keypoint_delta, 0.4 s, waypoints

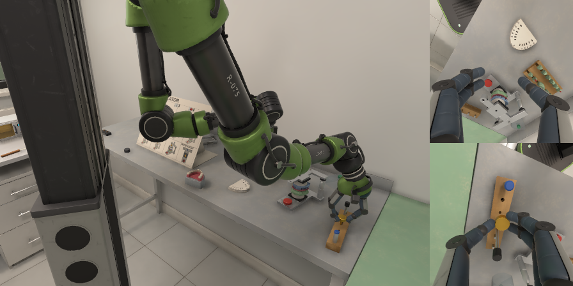R 394 560 693, -9 100 3, -95 -9 29, 18, tips 0 -18 145, 12 16 146, -12 17 147. L 174 478 904, 0 100 0, 10 0 100, 56, tips 0 37 146, 12 -36 146, -12 -36 147. Base. Camera 639, 0 41 91, 100 0 0

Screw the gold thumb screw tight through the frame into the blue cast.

R506425495485499505512501494t500508497i500495498m500491497 L500500500500500504500500496t500500500i500499500m500500500 B500500500
